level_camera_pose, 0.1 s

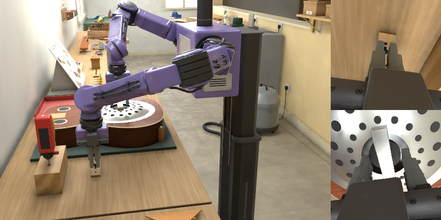R -191 431 1361, 0 100 0, -99 0 -17, 50. L -232 520 1015, -1 100 0, -99 -1 -16, 8. Base. Camera 552, -1 32 95, 100 2 0
R452608590500600500401500483050 L442630504499600500401499484008 B500500500

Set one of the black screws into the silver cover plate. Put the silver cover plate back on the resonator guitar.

R453603591500600499401500483050 L444615504500600500402500480000
